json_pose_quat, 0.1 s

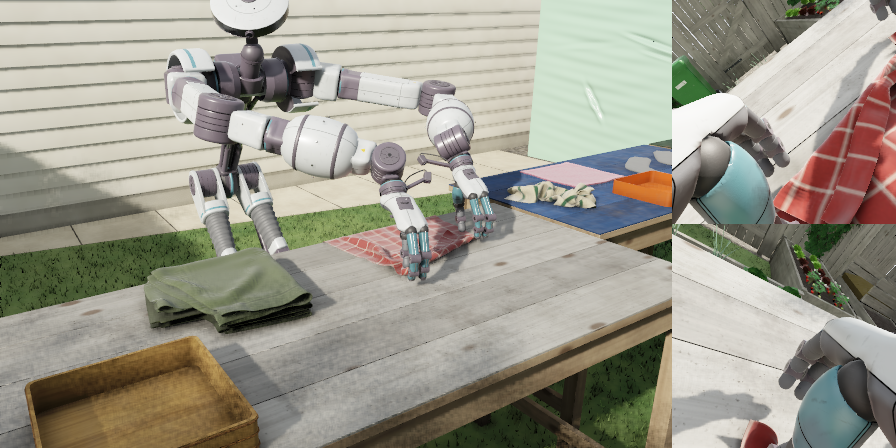R 1013 -11 836, 11 -4 -99, 93 -35 11, 66, tips 22 15 153, 30 102 154, 6 101 154. L 890 284 832, 13 -2 -99, -98 17 -13, 65, tips 21 -14 154, 30 -100 155, 6 -100 155. Base. Camera 2004 -803 1383, -81 48 -33, 52 86 -2
{"right": {"position": [1.013, -0.011, 0.836], "rotation": [0.047, 0.820, 0.570, 0.032], "gripper": 0.066, "thumb": [0.022, 0.015, 0.153], "index": [0.030, 0.102, 0.154], "middle": [0.006, 0.101, 0.154]}, "left": {"position": [0.890, 0.284, 0.832], "rotation": [0.046, -0.642, 0.763, -0.049], "gripper": 0.065, "thumb": [0.021, -0.014, 0.154], "index": [0.030, -0.100, 0.155], "middle": [0.006, -0.100, 0.155]}, "base": [0.000, 0.000, 0.000]}

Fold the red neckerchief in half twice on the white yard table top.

{"right": {"gripper": 0.069, "thumb": [0.021, 0.014, 0.153], "index": [0.030, 0.103, 0.154], "middle": [0.006, 0.102, 0.154]}, "left": {"position": [0.890, 0.283, 0.832], "gripper": 0.068, "thumb": [0.021, -0.013, 0.154], "index": [0.030, -0.102, 0.155], "middle": [0.006, -0.102, 0.155]}}
